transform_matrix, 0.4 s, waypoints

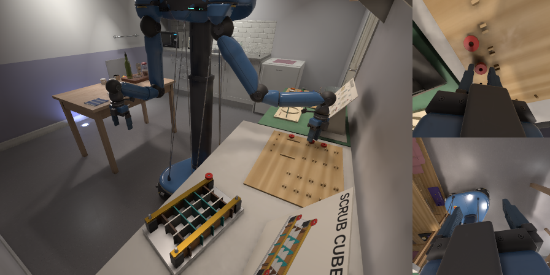R 396 -237 880, 0 0 -100, 0 -100 0, 94. L 12 749 859, 0 0 -100, 80 -60 0, 34. Base. Camera 1052 610 1400, -77 -37 -53, -44 90 1
right matrix: 1.000 0.000 0.004 0.396 0.000 -1.000 -0.001 -0.237 0.004 0.001 -1.000 0.880; gripper: 0.094
left matrix: 0.602 0.798 0.002 0.012 0.798 -0.602 0.000 0.749 0.002 0.002 -1.000 0.859; gripper: 0.034
base: 0.000 0.000 0.000

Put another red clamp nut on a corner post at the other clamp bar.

right matrix: 1.000 0.000 0.004 0.396 0.000 -1.000 -0.001 -0.237 0.004 0.001 -1.000 0.881
left matrix: 0.607 0.795 0.002 0.012 0.795 -0.607 0.001 0.750 0.002 0.001 -1.000 0.844
